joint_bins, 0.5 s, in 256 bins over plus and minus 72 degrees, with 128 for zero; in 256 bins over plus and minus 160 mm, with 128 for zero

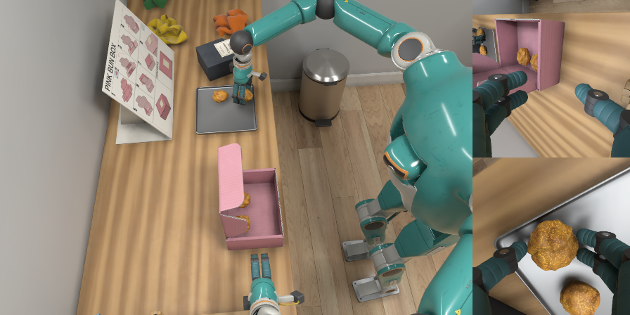R joints 70 80 -55 86 89 -85 -36, 506 -433 26, -1 -1 -100, 52 85 -1, 51, tips 0 -34 145, 12 34 147, -12 35 147. L joints 78 61 -38 62 118 -94 -75, 573 244 159, -7 -71 -70, 6 70 -71, 50, tips 0 34 146, 12 -33 147, -12 -33 147. Torso joints 448. Base. Camera 622 530 1115, -4 -54 -84, -99 15 -5

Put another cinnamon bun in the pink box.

128 128 128 128 128 127 128 70 128 131 128 128 125 128 128 126 128 128 128 128 128 128 128 128 102 128 128 128 128 128 128 128 128 128 128 128 128 128
